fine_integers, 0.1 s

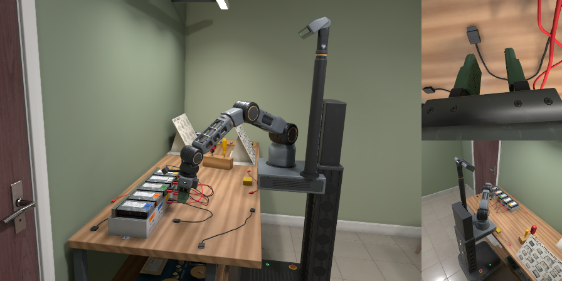R 487 436 91, 17 0 -99, 2 -100 0, 37. Base. Camera 216 1671 598, 13 -97 -20, -99 -14 3
48669,43634,9085,-31294,-339,-2707,3656,0,0,0

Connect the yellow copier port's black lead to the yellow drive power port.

48526,46289,6568,-31238,-357,-2729,3656,-9,0,3
